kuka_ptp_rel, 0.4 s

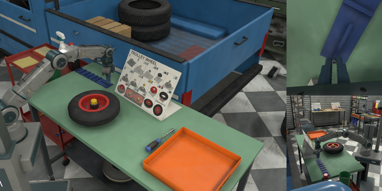R joints 51 56 0 51 0 74 56, 490 -531 921, 0 0 -100, 96 -29 0, 9. Torso joints 475. Base. Camera -1163 -579 1939, 82 -9 -57, -10 -99 1

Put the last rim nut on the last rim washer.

PTP_REL {A1 5.78, A2 -10.69, A3 6.38, A4 9.10, A5 -4.62, A6 1.62, A7 -20.49}
GRIP(0.0)
